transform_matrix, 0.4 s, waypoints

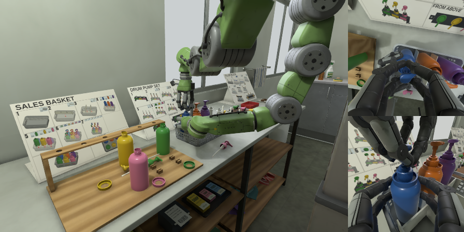R 548 -143 938, 79 -56 -24, -58 -81 -1, 46, tips 19 -32 146, 18 30 146, -18 34 146, -18 -35 146. L 555 -143 1009, 0 0 -100, 20 -98 0, 0, tips 19 5 147, 18 -6 147, -18 -5 146, -18 6 146. Base. Camera -89 560 1276, 68 -66 -31, -69 -72 0
right matrix: 0.195 -0.580 0.791 0.548 -0.145 -0.815 -0.562 -0.143 0.970 -0.005 -0.243 0.938; gripper: 0.046; thumb: 0.019 -0.032 0.146; index: 0.018 0.030 0.146; middle: -0.018 0.034 0.146; ring: -0.018 -0.035 0.146
left matrix: 0.981 0.195 0.000 0.555 0.195 -0.981 0.002 -0.143 0.000 -0.002 -1.000 1.009; gripper: 0.000; thumb: 0.019 0.005 0.147; index: 0.018 -0.006 0.147; middle: -0.018 -0.005 0.146; ring: -0.018 0.006 0.146
base: 0.000 0.000 0.000

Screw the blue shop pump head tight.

right matrix: 0.196 -0.579 0.791 0.548 -0.142 -0.815 -0.562 -0.144 0.970 -0.003 -0.242 0.937; gripper: 0.030; thumb: 0.018 -0.011 0.140; index: 0.020 0.000 0.135; middle: -0.016 -0.002 0.133; ring: -0.016 0.002 0.133
left matrix: 0.857 -0.515 0.001 0.555 -0.515 -0.857 -0.003 -0.146 0.002 0.002 -1.000 1.008; thumb: 0.019 -0.024 0.127; index: 0.018 0.035 0.116; middle: -0.018 0.034 0.117; ring: -0.018 -0.032 0.118
